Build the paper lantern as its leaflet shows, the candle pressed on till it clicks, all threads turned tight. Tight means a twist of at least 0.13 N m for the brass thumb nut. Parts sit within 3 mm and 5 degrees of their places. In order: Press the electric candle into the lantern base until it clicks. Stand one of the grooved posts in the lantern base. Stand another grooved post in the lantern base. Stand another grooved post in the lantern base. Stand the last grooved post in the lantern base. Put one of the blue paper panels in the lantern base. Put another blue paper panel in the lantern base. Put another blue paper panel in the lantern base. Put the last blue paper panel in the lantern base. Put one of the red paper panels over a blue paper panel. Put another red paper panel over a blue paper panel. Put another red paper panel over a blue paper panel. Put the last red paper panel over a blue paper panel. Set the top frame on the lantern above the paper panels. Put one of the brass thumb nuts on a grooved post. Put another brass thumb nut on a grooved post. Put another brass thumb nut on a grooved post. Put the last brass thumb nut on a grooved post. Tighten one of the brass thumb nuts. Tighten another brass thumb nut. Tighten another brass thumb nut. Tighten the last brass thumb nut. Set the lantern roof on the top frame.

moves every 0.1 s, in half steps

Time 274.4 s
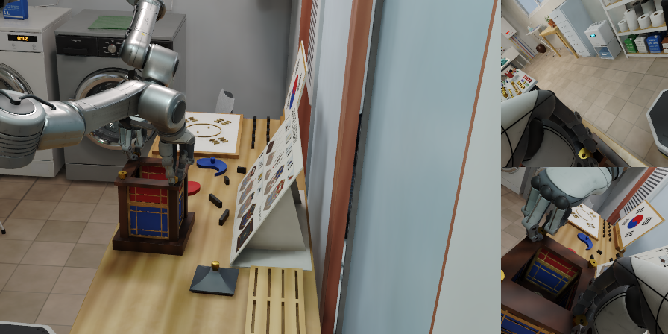C524 R463657590499600499531501595010t516537634i526563635m507563635r489545563e404599498 L436658624501600500550499587007t517462633i525441634m506436635r489456566e430573721

R494502502500600498500t500513496i499493498 L500496494500602502500t501480492i499505498m500512494r500499497
R494502504500610496500t500512496m500496498r500501499 L500498494502610502500t501481493m500512495r500499497
R494502504500614496500t500512496i499494498 L498498494502614502500t500482493i499505498r500499497
R494500502500610496500t500511497m500497499 L498498494502610500500t500482493i499505498r500499498e531502392
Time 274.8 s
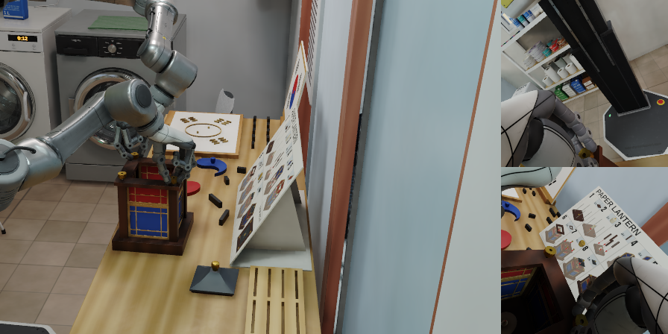C524 R463657590499600500590501544010t516537634i526563636m507563635r489546561e394622505 L436658623500600499597500524008t517462633i525441634m506436635r489455562e437576703

R496500504500572496500t500510497 L500498494502572500500t500483493
R496500504500526498500t500511497m500496499 L500496496504526500500t500483494r500499499
Rt500511497 Lt500484494m500513494
Rt500511497 Lt499484494
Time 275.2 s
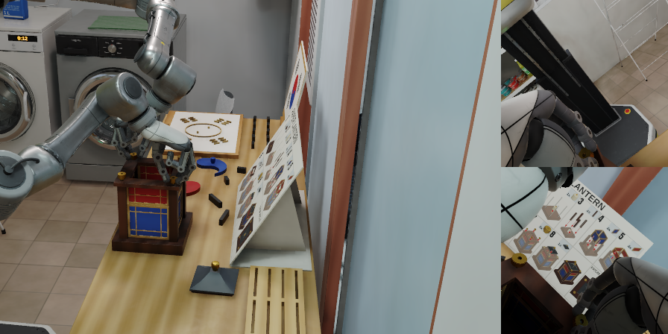C524 R463657590500600501599500513011t516537634i526564636m507564636r489546561e393629513 L436658623500600500600500492008t517461633i525440634m506435636r489454560e440576693

Rt500508497i499495498m500496498 Lt499487496i499504499m500511495
R496500502498498500500t500503499i500498499m500499499 L498498496t500495498i500502499m499504498
R498500502498496500500t500499500i500501500m500501500 L498498494500496500500t500500499i500500499m499500500
R498500502500490500500 L498498494500490500500t500501500i500499500
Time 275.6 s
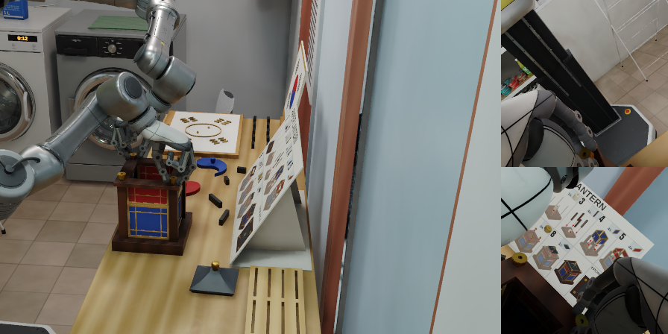C524 R463657590500600500599500514012t516536634i526564635m507564635r489546561e393628513 L436658622500600500600500493010t517462633i526439634m506434636r489454560e440576693

R496498502500482500500m500501500 L498496496500482498500m500499500
R496496500500464500500t500499500i500501500m500501500 L498496498500464498500t500501500i499500500
R498496500500444500500t500497500i500503500m500502500 L498496498500444500500t500502500i499499499m500498499
R498498500500420500500t499495500i500506500m500506499r500499503 L498496500498420500500t499504500i499498499m500496499e481492569
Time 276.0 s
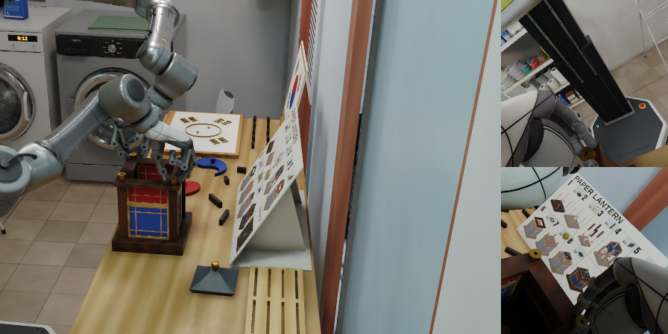C524 R463657590500600499594501534015t516535634i526565636m507566636r489546561e394623506 L436657622500600501599499514013t516464633i526436635m506432636r489454560e438576700

R498500498500398500500m500506499r500499506 L498498502498398500500t500503500i499498499m500497500
R500498498502390502500m500504500r500497507 L500500504498390500500t500501500
R502498498502392502500m499500500r500499506e551400483 L500502504498390498500e466478586
R502498498504400502500m500499500r500499505 L498502502498400498500
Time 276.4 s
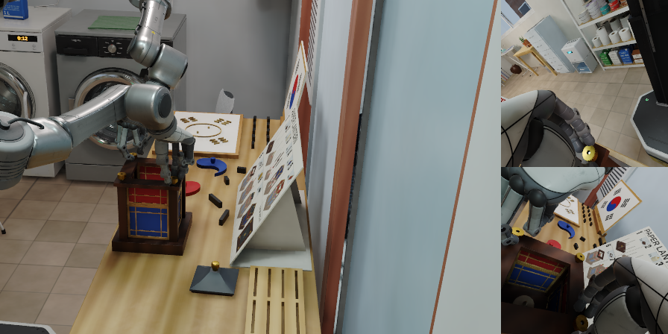C524 R463657590501600498535502594025t515531634i526571636m507572635r489543568e402603498 L436657622500600502554498584020t516466633i525431634m506429636r489454560e431572718

R500498498502410502500 L494500500496412500500i500503499e455536570
R500498500502412502500 L494500500496414498500i500504499e439596571
R500498502500406504500 L494502502498406498500
R500498502498400504500 L496502502498400498500i500501500
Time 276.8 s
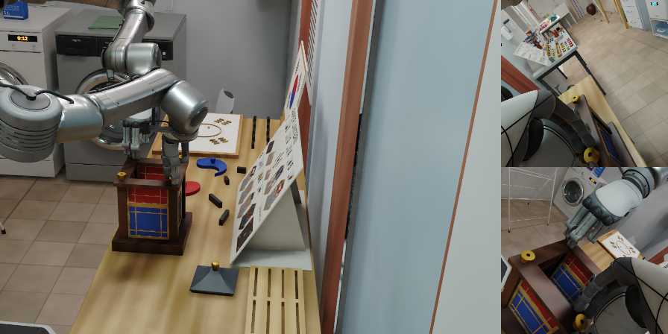C524 R463657590501600500467501594025t515531634i526571636m507571635r489543571e413595507 L435656622499600501488498599019t516466633i526434634m506429636r489454560e420587731

R500498502498392502500 L498504500500392496500
R498500502498388502500 L498504500500388496500
R498502502498386502500 L498506500500386496500
R498506502496392502500e543472602 L498508500502390496500
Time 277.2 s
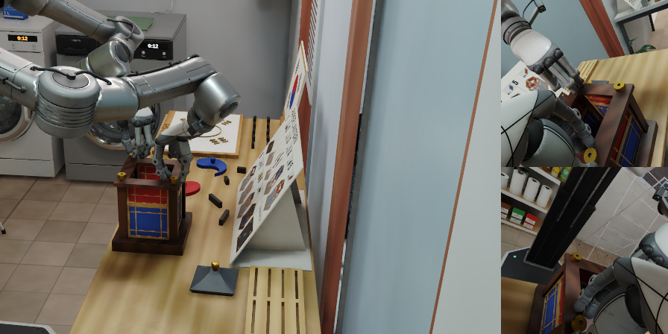C524 R463657590501600501413501548025t515531634i526571636m507571635r489543571e424592528 L435656622498600500425499566019t516466633i526434634m506429636r489454560e409616725

R498504500496430502500 L496506498502428496500
R498500500496474502500 L496504498504474496500
R498500500498494500500
hold
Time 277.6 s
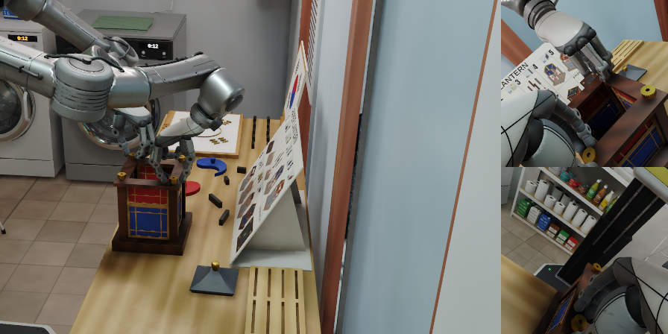C524 R463657591500600500400500508025t515531634i526571636m507571635r489543571e427589537 L435657622500600500404500529019t516467633i526435634m506429636r489454560e407625716

hold
hold
R498502498500502500500t501504500i499496500m500497500 L496502498500502500500t499503501i500498501m501504499r500503511
R498502498500506500500t501505500i499494500m500495500 L494502496500504500500i500500501m501506499
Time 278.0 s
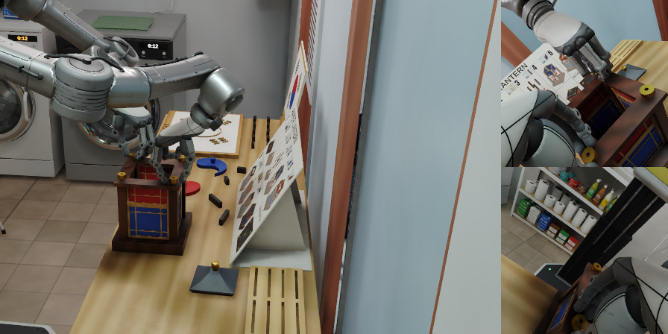C524 R463657590500600500400500509021t516532634i526569636m507570635r489543571e427589536 L435657622500600500405500530020t516468634i526434634m507431635r489456566e408625716

R498502498500510500500t501505500i500494500 L496500498500508500500i500501501
R498500500500516500500t501505500i500494500m500495500 L498500500500514500500m500505500
R496500500500534500500t500501500i500499500m499500500 L498502500500534500500t500501500i500503500r500500501
R496502498500556498500t501511496i499494498m499496498r500500499e486504455 L498502500500558500500t500494499i500501500m500501499e513440555
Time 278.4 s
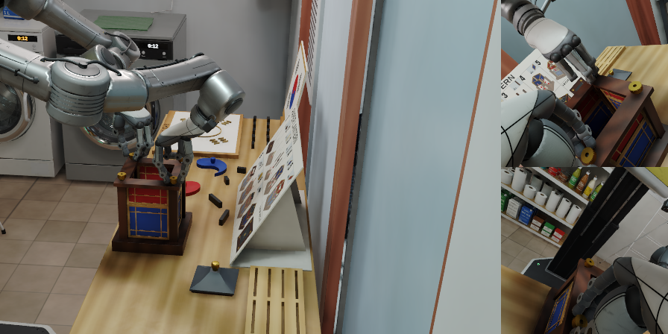C524 R463657590500600499403500524014t516535635i526564636m507566635r489543571e426590533 L435658622500600501410500543018t515470634i526435635m507436635r489457571e408622720

R496502498500582498500t502521492i498490496m499492496r500500497 L498500502500584500500t502482495i499506498m499507497r500500498
R496502498502604498500t502525490i498488495m500490495 L498500502500604502500t503469488i497513495m499513493r500500497
R496500498502614500500t502523491r500500497e445514395 L498500502498614502500t504464483i497518492m499517491r500500497
R496500498504612500500t502524491i498487495m500492497r500500497 L498498502496614502500t503467484r500500497
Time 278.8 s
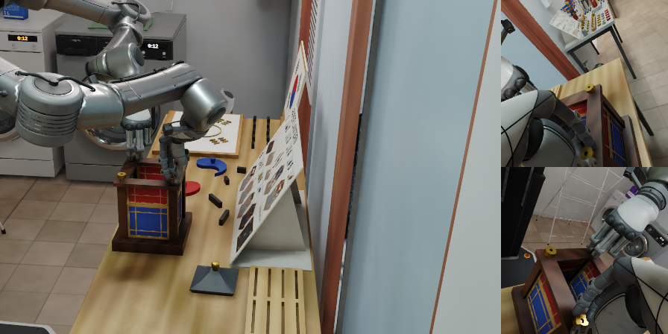C524 R464658590500600498453502588008t517539633i526563635m507563633r489543567e418592514 L435658622501600502473498596008t517461632i526437634m507438634r489457568e415599731

R496500498504602498500t502523491r500500497 L500498502496602504500t503466483i497518492m499517491r500500497
R494500498502592498500t502522491r500500497 L502498500498588502500t503468485i496517493m498516492r500500497
R494502500502586498500t501519493i496489496r500501497e449524448 L504498502500584502500t502472487i496515494m499515493r500500497
R494500502504584498500t501517494m500492497r500501497e436576469 L504498502500584502500t502474489i497514495m500512494r500499497e539472440
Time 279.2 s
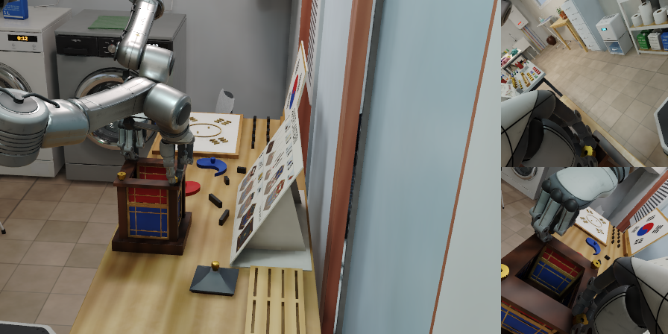C524 R463658590499600498513502599008t517539633i527563635m507563634r489544564e407595500 L435658622501600500533499594006t517460632i526436635m505439634r489457565e429571723

R494500500502588496500t501516494i497490496m500493497r500501497e433602489 L502498498500588502500t501479491i497514495m501511495r500499497
R496502502500596496500t501515495m500494498r500501498 L498498498500596502500t501481493i498512496m499509496
R496502502500606496500t501514495i498490496 L498498498502608500500t500483494r500499498
R496500502500614496500t501515495i498491497m500495498r500502499 L498498498502614500500t500485495i498511496m500508496
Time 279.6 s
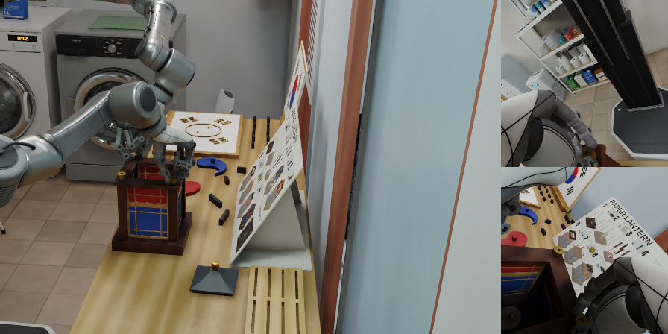C524 R463658590499600499576501565009t517538634i526563635m507563634r489545561e395616501 L436658622501600499588500548008t517461633i526437635m506438634r489455562e435576708

R498500502500614496500t501514495 L498500498502614502500t500486495i497510496r500499499
R498500502500582498500t501515495 L498498500502582502500t500486495i497509496m501507496r500498499
R498500500498534498500t501515495 L498498500504534500500t500485495e510492459
Rt500514495 Lt500483493i498510496m500508496
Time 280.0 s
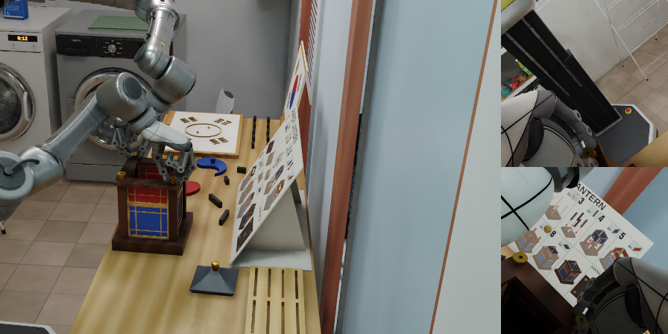C524 R463658590500600500599500513009t517538634i526563635m507563634r489547560e393629513 L436658622500600500600500492009t517462633i525437635m507439634r489453560e440577694

R498500500t500509497i498493498m499497498 Lt500481493i498511496
Rt500510497 Lt500479492i498512496m500509496
Rt500512496i498492497m500496498 Lt500478491i497513495m500510495
Rt501515495i498491497m500495498 Lt500479491i497512495
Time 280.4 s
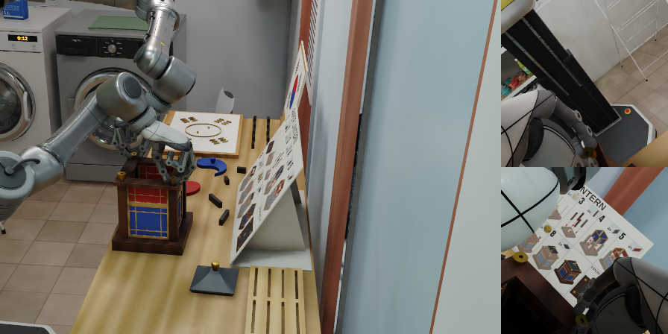C524 R463658590500600500599500513009t517538634i526563635m506563634r489547560e393629513 L436658622500600500600500492008t517462633i525437635m507439634r489453560e440576693

Rt501518494i498489496m500494497 L496496502t500479492
Rt501518493m500493497 Lt500480492m499509495
Rt501518493 Lt500480492i498511496m500509496
Rt501517494 Lt500480492
Rt500517494 Lt499481493i498510496m500508496
Rt500517494 L498500500t499481493
Rt500517494 Lt499481493
Rt500517494 Lt499481493
Rt500517494 Lt499481493
Rt500513496i498492497m500495498 Lt499486495i499508497m500506497
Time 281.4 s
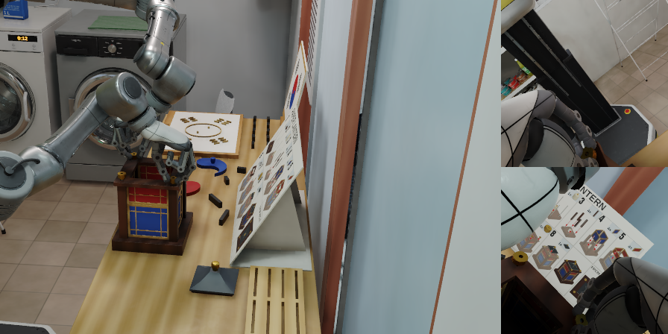C524 R463658590500600500599500513009t517538634i526563635m507563634r489547560e393629513 L436658622500600500600500492008t517462633i525437635m506439634r489453560e440576693

Rt500504499i499497499m500498499 L496498502500498500500t500495499i500503499m500502499
R496500502500496500500t500499500i500501500m500501500 L496496502500496500500t500501500i500499500m500499500
R496500502500490500500 L496496502500490500500
R496498502500482500500i500501500m500501500 L498496502500482500500i499499500m500499500
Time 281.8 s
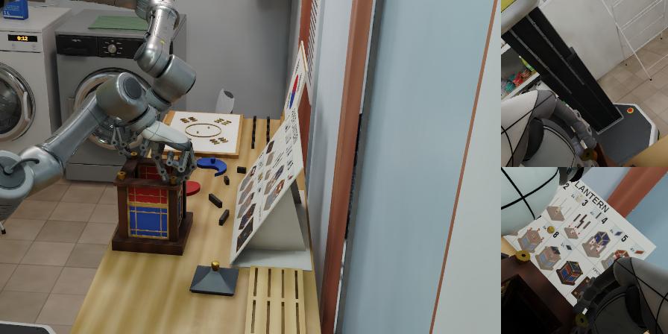C524 R463657590500600499598500519012t516536634i526565636m507564634r489547560e393629512 L436657622500600501600500498012t516465633i526436635m506437635r489453560e440576694

R496496502500462500500t500499500m500501500 L498496502500464500500t500500499i500499500
R498496500500442500500t500497500i500502500m500503500 L498496502500442500500t500502500i500497500m500498500
R498496500500416500500t499495500i500506500m500505500r500499503 L498498502498416498500t499503500i500496500m500496500e478494577
R498498500502396502500m500506500r500499506 L498500502498396498500t499503500m500496499
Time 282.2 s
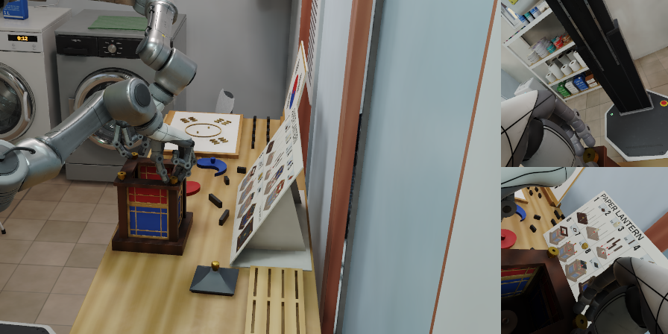C524 R462657590500600498575501566020t516533634i526569636m507569634r489546562e394619503 L436656622501600501588499548018t516467633i525432635m506434635r489453560e436576705

R500500500502392502500i500503500r500499506 L496500504498390500500t500501500e464482592
R500498498502394502500m500501501r500499506e553402485 L498502504498392498500t500501500m500498500r500502504
R502496498502400502500m500499501r500498505 L498502502498400498500t500501501i500499500m501498501r500501505e463492572
R500496500502408504500t500499501r500498504 L494498500496408500500m501498501r500501506e449552573
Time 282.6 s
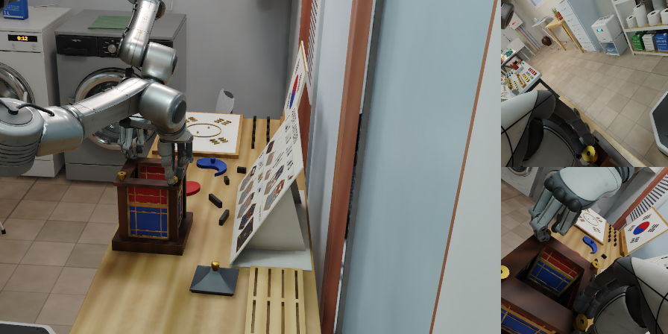C524 R463657590501600498507501600024t515531634i526571636m507571635r489544570e405599499 L436656623500600503528498596022t515469634i525431635m506431635r489454564e429572722

R500498500502410504500 L492500500496410498500i500499500r500501506
R500498502500404502500t500499500 L494502500496404496500r500501505e429626554
R498500504500398502500 L496502498496398496500r500502504
R498500502498392504500 L498502498498392496500
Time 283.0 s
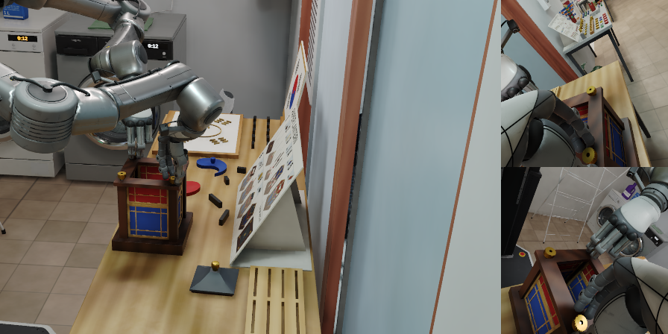C524 R463657590502600500446501584024t515531634i526571636m507571636r489543571e416594512 L435656623499600501465498594023t515469634i525430635m507430635r489456570e415596733

R498500502498388504500 L498502498500388496500
R498502502498386502500 L498504498500384496500
R498506502496396500500e541474596 L496506498500396496500
R498504502496438500500 L496504498502438496500
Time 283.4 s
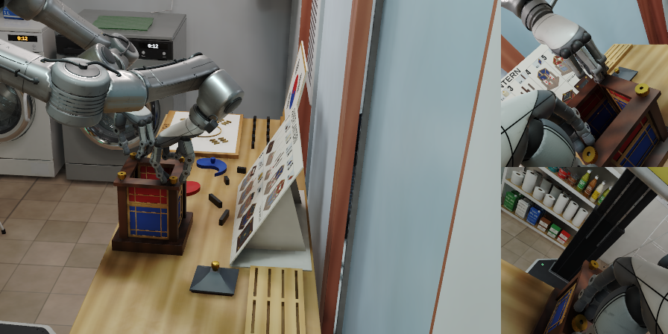C524 R463657591501600501401501512025t515530634i526571636m507571636r489543571e426590533 L435657623499600499405499533023t515469634i525430635m507430635r489457571e407623720

R498500500496480502500
L498502498502496498500
hold
hold
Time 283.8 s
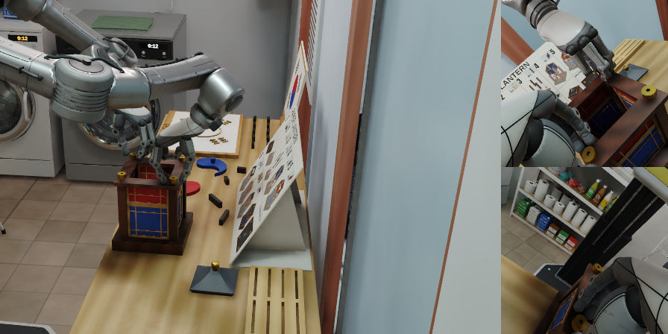C524 R463657591500600500400500508025t515530634i526571636m507571636r489543571e427590536 L435657623500600500404500528023t515469634i525430635m507430635r489457571e406626717

hold
hold
L498502498
L500504498
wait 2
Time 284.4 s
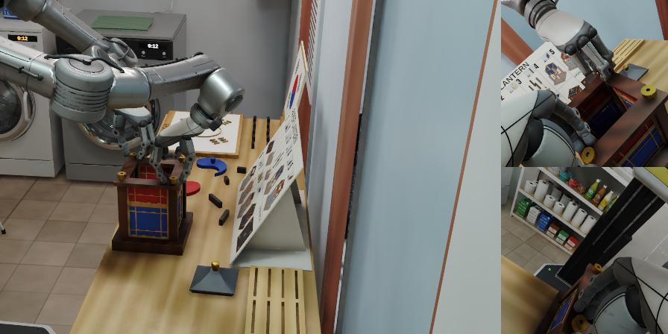C524 R463657591500600500400500508025t515530634i526571636m507571636r489543571e427589536 L435657622500600500404500528023t515469634i525430635m507430635r489457571e407626716

Ri500499500m500499500 Li500499500
R498502498500502498500t501503500i500495500m500496500 L496500498500502500500t501496500i500503500m500503500
R498502498500504498500t501504500i500494500m500495500 L496500498500506500500t501495500i500504500m500504500
R498500500500508500500t501504500i499494500m500494500 L498502500500510500500m500504500
R498500500500516500500t501504501i499495500m500495500 L500502502500516500500t501496500i500504500m500504500
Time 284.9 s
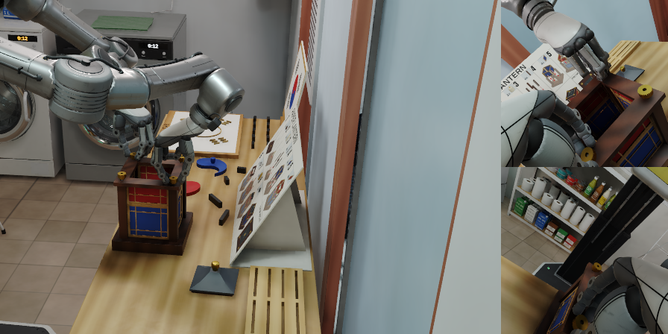C524 R463657590500600500401500511017t516533634i526566636m507567636r489543571e427590536 L435657622500600500405500531016t516465634i525433635m507433635r489457571e407625717

R498502500500534500500i500497500 L500500502500534500500t500501500i500504500m500504500e510462536
R496502498500556500500t500500499e486504455 L498502500500556500500t500499500i500499500m500499500
R496502498502584498500t501512496i499493498m500493497r500500499 L498502500500584500500t501485495i499505498m499505497r500500499
R498502498502604498500t502522492i498490496m499489495r500500497 L498502500500606502500t503472489i498512495m499511494r500500497
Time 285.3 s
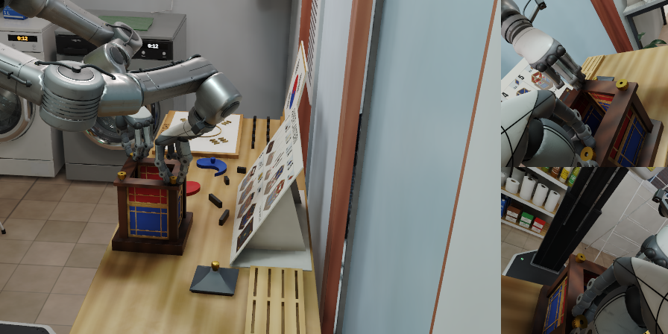C524 R463658591501600499414501552011t516535634i526562636m507563636r489543571e423591525 L435658622500600501427499569012t516463634i525435635m507435635r489457571e410613727

R498500496502614500500t502520493e447514396 L500500500498614502500t503470487i498514495m499514494e548360540
R498500496504614498500t502519494i498491497r500500497 L500498500496612502500t503470487i498513495m500513494r500500497
R496500496504602498500t501516495m500492496r500500497 L500498500496600502500t503471487r500500497
R496500496504590498500t501515495m500493497r500500497 L502498500498590502500t502472487r500500497
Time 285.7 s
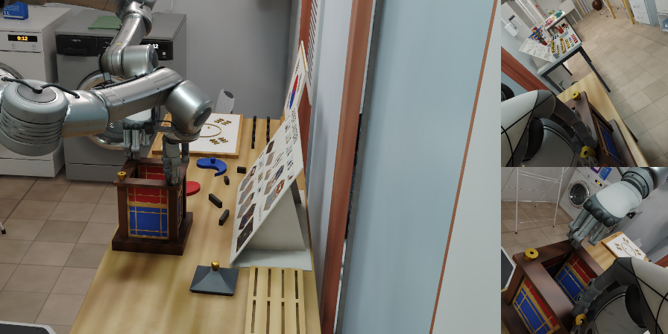C524 R463658590500600498480502598008t516538634i526562636m506562635r489543567e412594505 L435658623501600501501499600008t517461633i526437634m507437634r489457567e422583730

R494502498502586498500t500512496i498492497m500494497r500500497e448528450 L502498502500586502500t501478491i498509497m499510496r500500497e557408435
R494502500502588498500t500510497i498493497r500501497e435580471 L502498500502586502500t501480492m499509496r500499497e537480440
R494502500502592498500t500508498i498493498m500495498r500501497e431604491 L498498498500592502500t501481493r500499497
R496502502502600496500t500508498r500501497 L498498498500600502500t501482493r500499497
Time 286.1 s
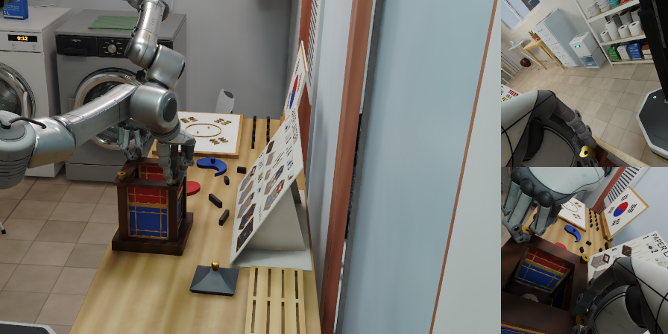C524 R463658590499600499546501589009t516537634i526563636m506562635r489544563e400607498 L436658623501600500563499578008t517460633i526436635m506436634r489456563e431574718

R496502502500608496500t500508498r500501498 L498498496502610502500t500482494i498509497r500499498
R496500502500614496500t500508497i499494498 L496498498502614502500t500483494m500509496
R496502502500612496500t500507498i499495498m500496498r499502499 L496498498502612502500t500482493r500498499
R496500502500576496500t499506498m500497499 L496498498502576500500t500482493i498508497m500508496e520498423
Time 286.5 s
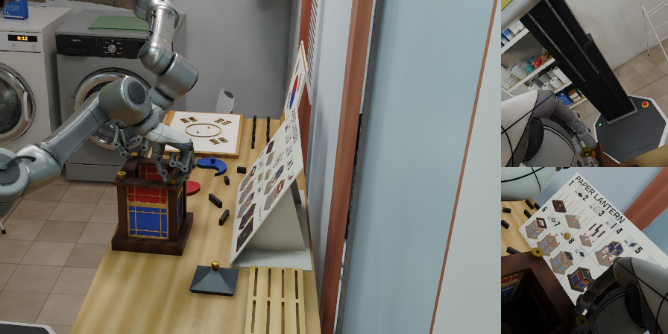C524 R463658590499600501597500526010t516536634i526562636m506562635r489546561e392627510 L436658622500600499600500505009t517461634i526437635m506437634r489455561e438578698

R496500502498530498500t500507498r500501500 L496498500504530500500t500483493i498507497
Rt500509497i499494498m500496498 L498498500t500483494
Rt500509498 Lt500482493i499508497
Rt500509498m500495498 Lt500480492i499510496m500509495
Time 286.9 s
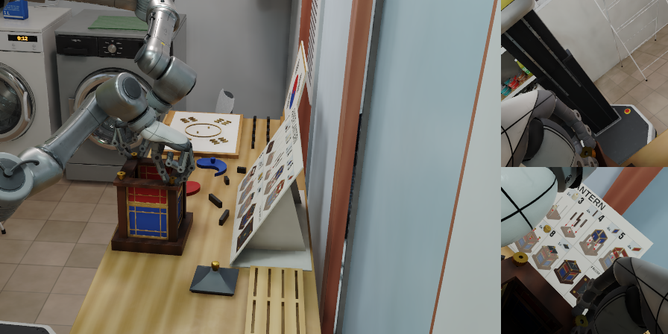C524 R463658590500600500599500513010t516537634i526562636m506562635r489547561e392630514 L436658622500600500600500492009t517461633i525436635m506437634r489453560e440577693

Rt500510497 Lt500479492m500510496
Rt500509497i498494498r500500499 Lt500479492
Rt499508497m500496498 L496496502t500479491i498510496m500510495
Rt499507498i498495498 Lt500479492
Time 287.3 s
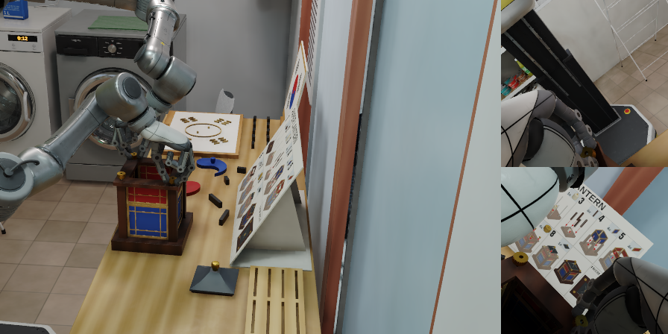C524 R463658590500600500599500513010t516536634i526562636m506562635r489547560e392630514 L436658622500600500600500492008t517461633i526437634m507437634r489453560e440577694

Rt499508498 L496496502t500479492i498509497m500510495
Rt500510497i499494498 Lt500480492
Rt500512497i499493498m500495498 Lt500480492
Rt500512497 Lt499481492m499509496
Rt500507498i499496499m500497499 Lt499488496i499505498m500505498
R496500498500498500500t500501500i499500500m500499500 L496496500500498500500t500498500i500501500m500501500
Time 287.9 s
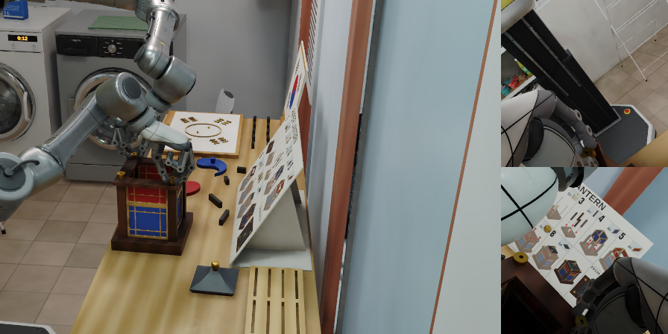C524 R463658590500600500599500513010t516536634i526562636m506562635r489547560e392630514 L436658622500600501600500492009t517461634i526437634m506437635r489453560e440577694

R494500498500494500500t500499500i500501500m500501500 L496496500500494500500t500501500i500499500m501500500
R494500498500488500500t500499500 L496496500500488500500m500499500
R496498498500476500500t500498499i500500499m500501499 L496498502500476500500t500500499i500499499m500499499
R498496500500458500500t500498500i499500499 L498496502498458500500i500499500m500499499
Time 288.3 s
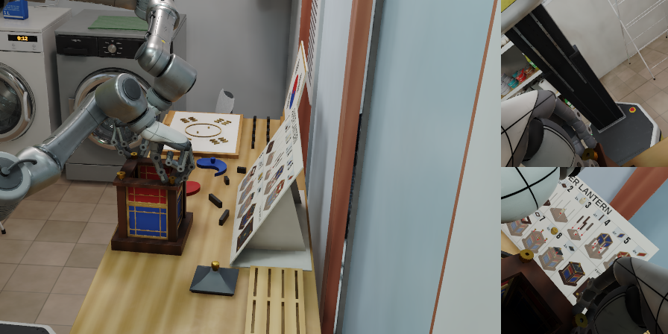C524 R462657590500600500597500524014t516535634i527565636m506564636r489547560e392628511 L436657623500600501600500503013t516465634i526436634m507435635r489453560e439577696

R498496500500434500500t499495500i499503499m500503499 L498496502498436498500t500502499i500496500m500496499e485494559
R496498500500408502500i499506499m500507499r500498504 L496498502500410498500t500503499i500495500m500496500
R498498500500394502500i499507499m500508499r500497507 L496502502500394500500t499503500
R500498498502392502500t500499500i500504500m500505500r500497507 L498502504498390500500t499503501i500498501r500502504e462484592
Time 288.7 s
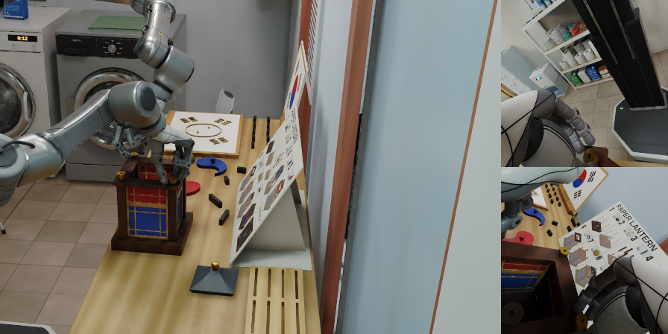C524 R462657590500600498564502577024t515531634i525571635m506571634r489544564e397613499 L436656623501600502579498562020t516467633i526431634m507431634r489453560e434576712

R502498498504394502500i500500501m500501501r500499506e552410491 L498502504498392498500m500499501r500501506
R502498498504402502500m500498501r500500505 L496500502496402498500m500499501r500501506e458508574
R500498500502410502500 L492500500494410500500i499500500r500501506e443568573
R500498502500408502500 L494500500496408498500r500502505e433610563
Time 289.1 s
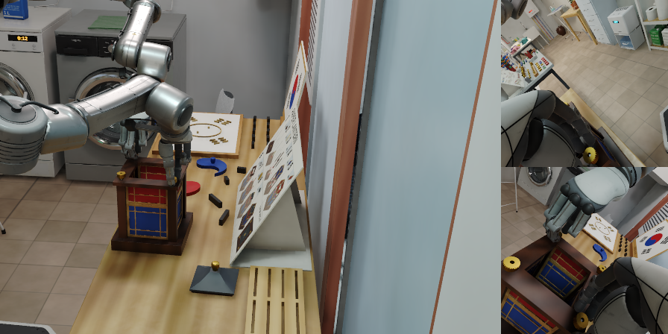C524 R463657589501600499494501600025t515530634i525571636m506571635r489543571e408598501 L436656623499600502515498599023t515469634i526430635m507430635r489455567e424579728

R500498502500402502500 L496502500498402498500
R498498502500396504500 L496502498498396496500
R498498502498390504500 L496502498498390496500r500500501
R498500502498386502500 L498504498500386496500
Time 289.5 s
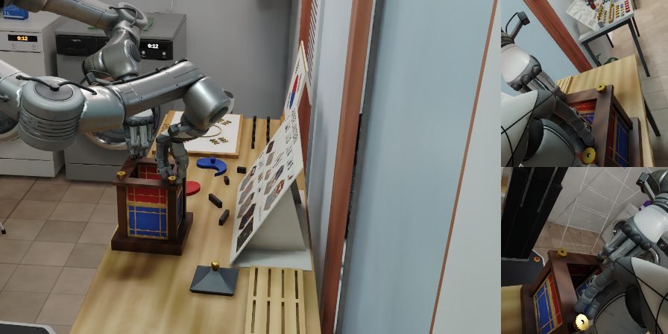C524 R463657590501600500425500566024t515530634i525571636m506571635r489543571e420594519 L435656623498600500441499581023t515469634i525430635m507430635r489457571e411607731

R498504504498386502500e549472608 L498506498500386496500
R498506502496406502500e540462588 L496506498500406496500
R498502500496452500500 L496504498502452496500
hold
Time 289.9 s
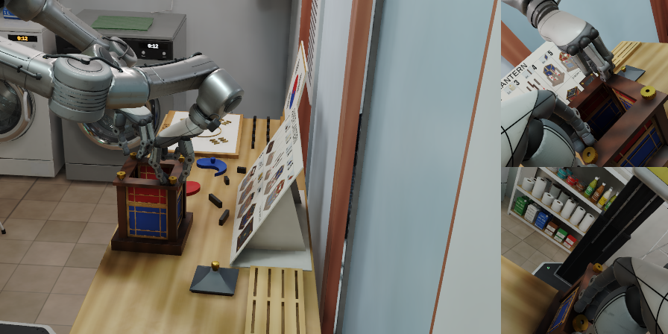C524 R463657590500600501401500510024t515530634i525571636m506571635r489543571e427589535 L435657623499600498405500531023t515469634i525430635m507430635r489457571e406626718

hold
hold
hold
hold
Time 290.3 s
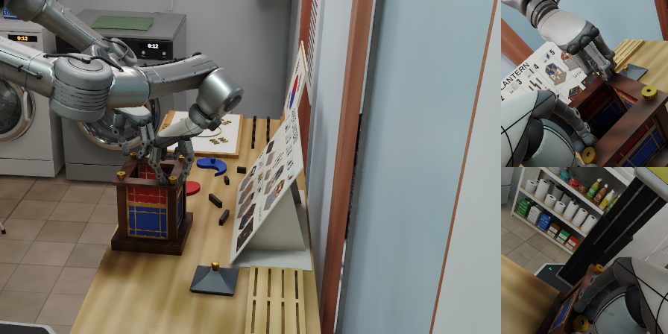C524 R463657590500600500400500508024t515530634i525571636m506571635r489543571e427589535 L435657623500600500404500529023t515469634i525430635m507430635r489457571e406626717

L498504498
hold
hold
hold
R498502502500502500500t500502500i500495500m500497500 L498500500500502500500t500497500i500502500m500503500
